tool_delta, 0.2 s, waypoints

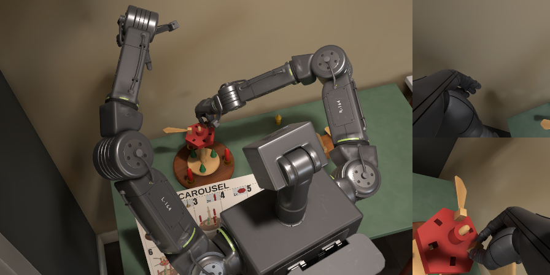R -76 1223 955, 0 100 0, -81 0 59, 1, tips 13 30 104, 15 49 105, 6 38 53, -9 36 47, -18 35 43. L -220 851 896, 0 100 0, 48 0 -88, 81, tips 13 10 103, 18 -89 104, 3 -90 105, -11 -90 102, -24 -88 86. Base. Camera 1439, -5 80 59, 100 6 0

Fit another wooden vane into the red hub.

R501511501499501466499t501516494i502483493m500500500r500500500l500500500 L500500500 B500500500
